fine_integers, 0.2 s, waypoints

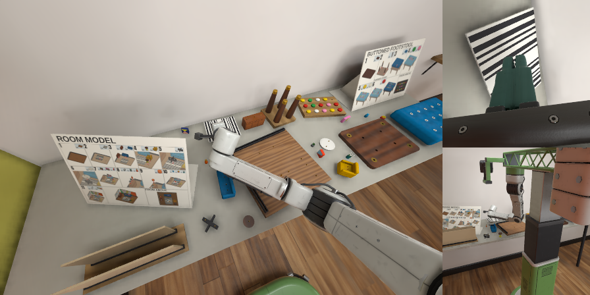R 938 40 80, 74 -7 -67, 67 -6 74, 2. Base. Head -20 57. Camera 508 171 640, 51 -18 -84, -34 -94 0
93826,4020,7985,17936,16336,7200,200,0,0,0,-3497,10016

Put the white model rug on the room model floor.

92012,4264,5445,17918,16325,7198,2400,3,16,3,-3494,10016
